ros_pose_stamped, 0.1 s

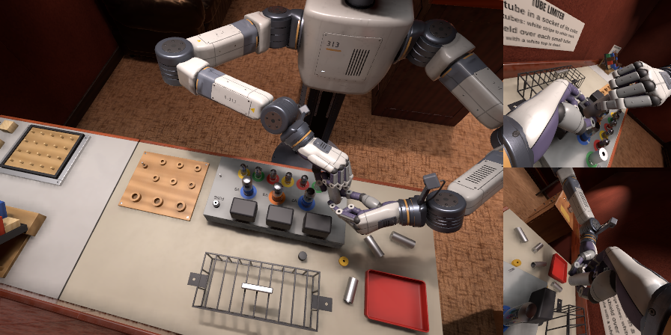R 544 9 259, 49 29 -82, 12 91 40, 18, tips 15 24 124, 15 70 125, 6 43 74, -10 40 66, -21 39 59. L 559 26 228, -48 -77 -43, -84 54 -2, 12, tips 15 -27 124, 15 -64 126, 6 -45 63, -10 -43 56, -22 -42 51. Base. Camera 837 -103 854, -45 -14 -88, -23 97 -4
right_pose: {position: {x: 0.5438, y: 0.0087, z: 0.2587}, orientation: {x: 0.108, y: 0.948, z: 0.182, w: 0.239}}
right_gripper: {position: 0.0183}
right_thumb: {thumb_x: 0.0154, thumb_y: 0.0235, thumb_z: 0.1244}
right_index: {index_x: 0.0152, index_y: 0.0704, index_z: 0.1253}
right_middle: {middle_x: 0.0060, middle_y: 0.0432, middle_z: 0.0741}
right_ring: {ring_x: -0.0099, ring_y: 0.0402, ring_z: 0.0658}
right_little: {little_x: -0.0211, little_y: 0.0393, little_z: 0.0594}
left_pose: {position: {x: 0.5595, y: 0.0258, z: 0.2285}, orientation: {x: 0.402, y: -0.742, z: 0.265, w: 0.466}}
left_gripper: {position: 0.0125}
left_thumb: {thumb_x: 0.0148, thumb_y: -0.0268, thumb_z: 0.1243}
left_index: {index_x: 0.0152, index_y: -0.0635, index_z: 0.1255}
left_middle: {middle_x: 0.0064, middle_y: -0.0451, middle_z: 0.0629}
left_ring: {ring_x: -0.0105, ring_y: -0.0431, ring_z: 0.0556}
left_little: {little_x: -0.0223, little_y: -0.0417, little_z: 0.0506}
base: {forward: 0.0000, left: 0.0000, turn_left: 0.000}

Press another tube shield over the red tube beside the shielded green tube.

right_pose: {position: {x: 0.5442, y: 0.0092, z: 0.2565}, orientation: {x: 0.109, y: 0.947, z: 0.182, w: 0.240}}
right_gripper: {position: 0.0130}
right_thumb: {thumb_x: 0.0154, thumb_y: 0.0275, thumb_z: 0.1244}
right_index: {index_x: 0.0153, index_y: 0.0665, index_z: 0.1253}
right_middle: {middle_x: 0.0060, middle_y: 0.0432, middle_z: 0.0745}
right_ring: {ring_x: -0.0099, ring_y: 0.0403, ring_z: 0.0657}
right_little: {little_x: -0.0216, little_y: 0.0393, little_z: 0.0586}
left_pose: {position: {x: 0.5589, y: 0.0258, z: 0.2287}, orientation: {x: 0.402, y: -0.742, z: 0.265, w: 0.466}}
left_gripper: {position: 0.0000}
left_thumb: {thumb_x: 0.0158, thumb_y: -0.0395, thumb_z: 0.1215}
left_index: {index_x: 0.0169, index_y: -0.0524, index_z: 0.1224}
left_middle: {middle_x: 0.0063, middle_y: -0.0452, middle_z: 0.0629}
left_ring: {ring_x: -0.0102, ring_y: -0.0425, ring_z: 0.0559}
left_little: {little_x: -0.0216, little_y: -0.0418, little_z: 0.0514}
base: {forward: 0.0001, left: 0.0000, turn_left: 0.000}
